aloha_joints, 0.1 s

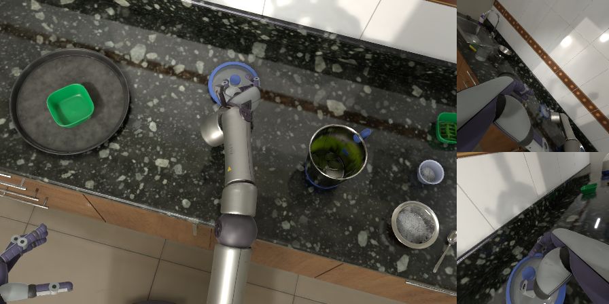R joints -1 63 38 113 -35 -50, 848 -250 76, 77 28 -58, 26 -96 -11, 25, tips 17 18 137, 25 84 138, 5 36 98, -11 30 88. L joints -58 -31 115 127 -55 -50, 261 102 434, 50 -82 -28, -81 -56 20, 106, tips 17 12 136, 28 -115 137, 6 -116 138, -18 -116 134. Camera 137 -183 1432, 34 -3 -94, 4 -100 5
[-1.012, -0.540, 2.010, 2.223, -0.958, -0.872, 1.00, 0.017, 0.012, 0.136, 0.028, -0.115, 0.137, 0.006, -0.116, 0.138, -0.018, -0.116, 0.134, -0.019, 1.098, 0.666, 1.968, -0.609, -0.869, 0.24, 0.017, 0.018, 0.137, 0.025, 0.084, 0.138, 0.005, 0.036, 0.098, -0.011, 0.030, 0.088]

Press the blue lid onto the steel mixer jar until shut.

[-1.013, -0.540, 2.010, 2.223, -0.958, -0.871, 1.00, 0.017, 0.012, 0.136, 0.028, -0.115, 0.137, 0.006, -0.116, 0.138, -0.018, -0.116, 0.134, -0.011, 1.167, 0.585, 1.982, -0.605, -0.888, 0.20, 0.017, 0.019, 0.137, 0.025, 0.083, 0.138, 0.005, 0.036, 0.099, -0.011, 0.031, 0.088]
